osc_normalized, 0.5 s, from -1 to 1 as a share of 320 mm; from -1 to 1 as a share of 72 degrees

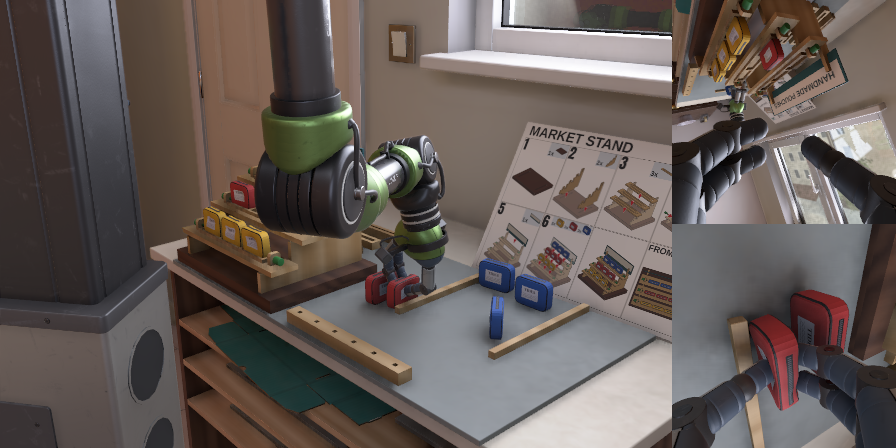R 497 -267 911, 44 29 -85, 48 73 49, 12, tips 0 -15 145, 12 13 146, -12 14 146. L 628 305 1174, 11 -92 -38, 91 -6 41, 25, tips 0 22 146, 12 -20 147, -12 -20 147. Base. Camera -649 -429 1419, 92 22 -33, 23 -97 -3

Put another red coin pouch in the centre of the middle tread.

[-0.015, 0.046, 0.200, 0.021, -0.058, -0.140, 0.91, 0.000, 0.003, -0.002, 0.000, -0.004, -0.002, 0.000, -0.003, -0.002, 0.000, 0.000, 0.000, 0.000, 0.000, 0.000, 0.61, 0.000, 0.000, 0.000, 0.000, 0.000, 0.000, 0.000, 0.000, 0.000, 0.000, 0.000, 0.000]
